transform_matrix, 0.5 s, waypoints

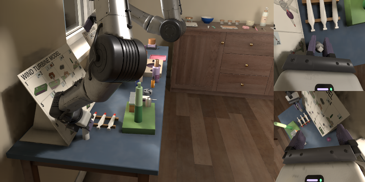R 281 -133 333, 13 75 -65, 99 -17 0, 94. L 133 207 58, -2 -64 -77, -100 3 0, 22. Base. Camera -332 881 581, 33 -84 -43, -92 -38 3
right matrix: 0.115 0.985 0.128 0.281 0.640 -0.172 0.749 -0.133 0.760 -0.005 -0.650 0.333; gripper: 0.094
left matrix: -0.022 -1.000 -0.020 0.133 -0.766 0.030 -0.642 0.207 0.642 0.002 -0.766 0.058; gripper: 0.022
base: 0.000 0.000 0.000

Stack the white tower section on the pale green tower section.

left matrix: -0.304 -0.918 -0.255 0.064 -0.705 0.397 -0.588 0.126 0.641 0.002 -0.768 0.202; gripper: 0.012
